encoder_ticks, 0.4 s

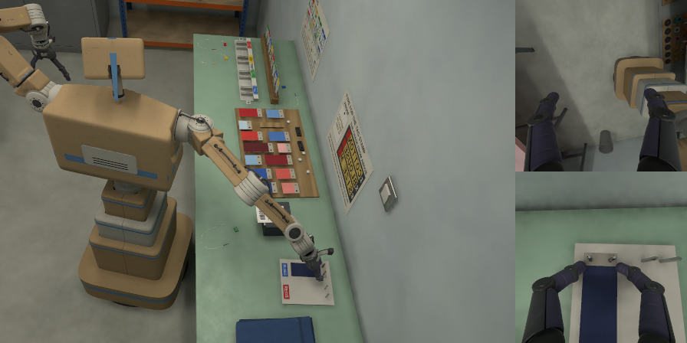R joints 88 135 -141 50 -11 24 -154, -220 -834 25, 7 -51 -85, -99 -16 1, 45, tips 0 -31 146, 0 30 147. L joints -9 132 18 124 -67 35 -128, 288 413 235, 0 0 -100, 0 -100 0, 126, tips 0 75 146, 0 -74 147. Torso joints 451. Base. Camera -990 -480 1528, 62 -2 -79, 16 -98 15
3047,3580,440,2616,1925,2319,293,45,0,-31,146,0,30,147,1949,3549,2253,3458,1290,2446,595,126,0,75,146,0,-74,147,451,0,0,2048

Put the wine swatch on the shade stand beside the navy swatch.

2983,3592,482,2660,1924,2321,312,46,0,-31,146,0,30,146,1949,3549,2253,3458,1290,2445,595,126,0,75,146,0,-74,147,451,0,0,2048
